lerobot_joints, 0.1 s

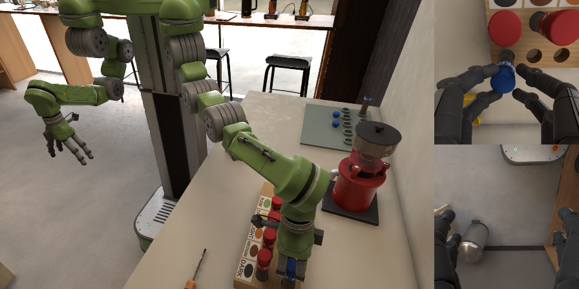R joints -1 -62 95 86 106 164 17, 339 -190 108, 0 0 -100, 0 100 0, 126, tips 18 -74 147, 18 74 147, -18 74 147, -18 -74 147. L joints 44 49 30 27 42 -128 -3, 513 642 141, 0 10 -100, -100 5 0, 20, tips 19 19 146, 18 -18 146, -18 -13 145, -18 16 145. Torso joints 664. Base. Camera 846 603 711, -74 -29 -61, -35 94 -3
{"right_j1.pos": -1.5, "right_j2.pos": -62.3, "right_j3.pos": 94.5, "right_j4.pos": 85.8, "right_j5.pos": 105.9, "right_j6.pos": 163.8, "right_j7.pos": 17.4, "right_grip.pos": 100, "right_thumb_x.pos": 18.4, "right_thumb_y.pos": -73.8, "right_thumb_z.pos": 146.7, "right_index_x.pos": 18.4, "right_index_y.pos": 73.6, "right_index_z.pos": 146.7, "right_middle_x.pos": -18.4, "right_middle_y.pos": 73.6, "right_middle_z.pos": 146.7, "right_ring_x.pos": -18.4, "right_ring_y.pos": -73.6, "right_ring_z.pos": 146.7, "left_j1.pos": 44.2, "left_j2.pos": 48.6, "left_j3.pos": 30.5, "left_j4.pos": 27.1, "left_j5.pos": 41.7, "left_j6.pos": -127.7, "left_j7.pos": -2.6, "left_grip.pos": 16, "left_thumb_x.pos": 19.3, "left_thumb_y.pos": 18.6, "left_thumb_z.pos": 146.1, "left_index_x.pos": 18.4, "left_index_y.pos": -17.8, "left_index_z.pos": 145.7, "left_middle_x.pos": -18.4, "left_middle_y.pos": -12.5, "left_middle_z.pos": 144.6, "left_ring_x.pos": -18.4, "left_ring_y.pos": 16.0, "left_ring_z.pos": 145.5, "t1.pos": 663.8, "forward.pos": 0.0, "left.pos": 0.0, "turn_left.pos": 0.0}

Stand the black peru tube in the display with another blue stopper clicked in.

{"right_j1.pos": -1.5, "right_j2.pos": -62.3, "right_j3.pos": 94.6, "right_j4.pos": 85.8, "right_j5.pos": 105.9, "right_j6.pos": 163.8, "right_j7.pos": 17.4, "right_grip.pos": 100, "right_thumb_x.pos": 18.4, "right_thumb_y.pos": -73.8, "right_thumb_z.pos": 146.7, "right_index_x.pos": 18.4, "right_index_y.pos": 73.6, "right_index_z.pos": 146.7, "right_middle_x.pos": -18.4, "right_middle_y.pos": 73.6, "right_middle_z.pos": 146.7, "right_ring_x.pos": -18.4, "right_ring_y.pos": -73.6, "right_ring_z.pos": 146.7, "left_j1.pos": 44.2, "left_j2.pos": 48.5, "left_j3.pos": 30.4, "left_j4.pos": 27.2, "left_j5.pos": 41.5, "left_j6.pos": -127.6, "left_j7.pos": -2.7, "left_grip.pos": 30, "left_thumb_x.pos": 18.3, "left_thumb_y.pos": 25.6, "left_thumb_z.pos": 146.1, "left_index_x.pos": 18.4, "left_index_y.pos": -28.8, "left_index_z.pos": 146.7, "left_middle_x.pos": -18.4, "left_middle_y.pos": -30.5, "left_middle_z.pos": 146.6, "left_ring_x.pos": -18.4, "left_ring_y.pos": 26.0, "left_ring_z.pos": 146.5, "t1.pos": 663.7, "forward.pos": 0.0, "left.pos": 0.0, "turn_left.pos": 0.0}
